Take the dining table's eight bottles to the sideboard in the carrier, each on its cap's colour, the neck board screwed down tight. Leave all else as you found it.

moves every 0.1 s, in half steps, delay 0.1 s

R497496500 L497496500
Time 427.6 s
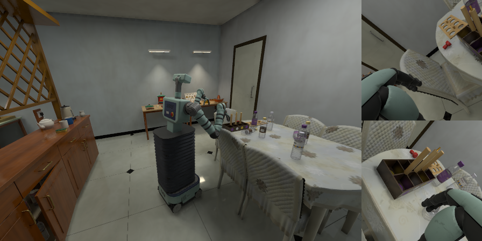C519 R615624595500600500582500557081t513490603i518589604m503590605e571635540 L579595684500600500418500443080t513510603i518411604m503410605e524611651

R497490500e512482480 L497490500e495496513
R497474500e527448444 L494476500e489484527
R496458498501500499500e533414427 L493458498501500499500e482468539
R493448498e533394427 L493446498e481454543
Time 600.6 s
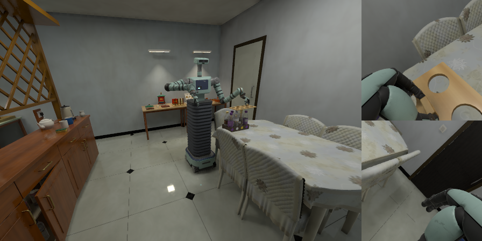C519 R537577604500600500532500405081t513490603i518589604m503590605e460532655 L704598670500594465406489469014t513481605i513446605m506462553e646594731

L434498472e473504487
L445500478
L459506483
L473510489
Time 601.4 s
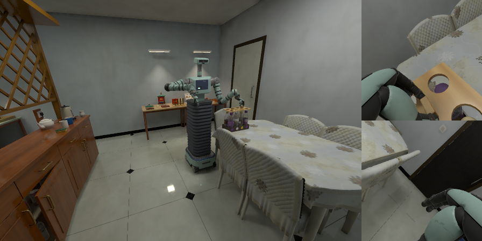C519 R537577604500600500532500405081t513490603i518589604m503590605e460532655 L686601662500594465406488469014t513481605i513446605m506462553e639595730

L500504503i502514496
L500504503
hold
hold
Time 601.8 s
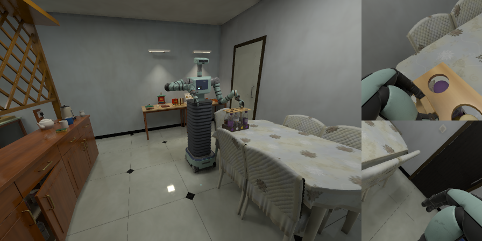C519 R537577604500600500532500405081t513490603i518589604m503590605e460532655 L686604662499594465406488469014t513481605i513445605m506462553e639596731

L500498503
L500500503
L501502501498502504500e511498506
L501502501e517498509
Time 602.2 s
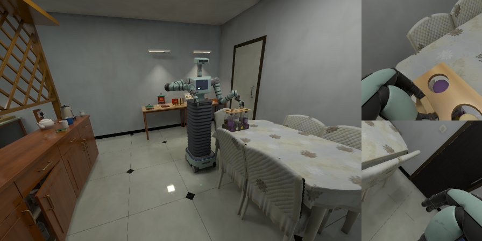C519 R537577604500600500532500405081t513490603i518589604m503590605e460532655 L686604662499594465406488469014t513481605i513445605m506462553e640596732

L500502503e515498507
L500504503e513500507
L500504503
L500506503
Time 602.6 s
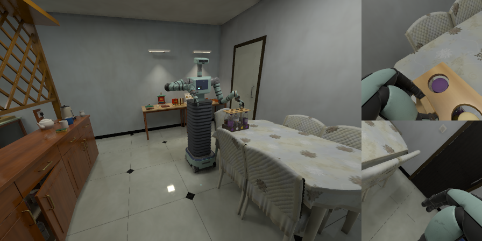C519 R537577604500600500532500405081t513490603i518589604m503590605e460532655 L686606662498594465406487470014t513481605i513445605m506462553e643595734

L500506503
L500506503e514498509
hold
hold
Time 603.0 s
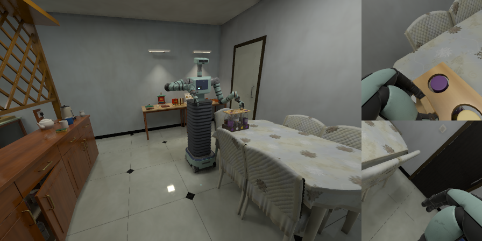C519 R537577604500600500532500405081t513490603i518589604m503590605e460532655 L686608662498594465406486470014t513481605i513445605m506462553e644595735

hold
hold
hold
L500496503499500501500
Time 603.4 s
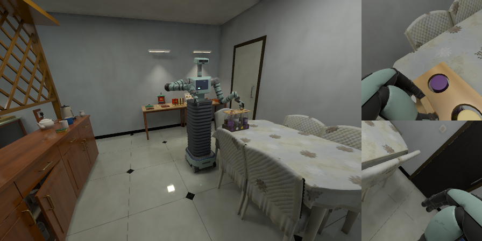C519 R537577604500600500532500405081t513490603i518589604m503590605e460532655 L686608662498594465406486470014t513481605i513445605m506462553e644595735

L500496503497498503500
L500498503
L500502503
L500506503500500503500
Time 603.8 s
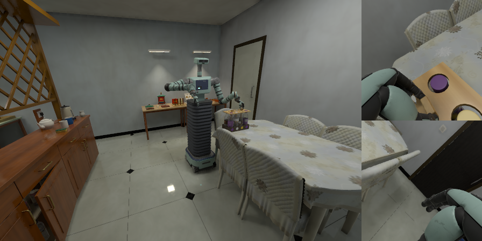C519 R537577604500600500532500405081t513490603i518589604m503590605e460532655 L686608662497593464406485469014t513481605i512445605m506462553e644595735

L500506503
L501506501
L501508501
L500508503
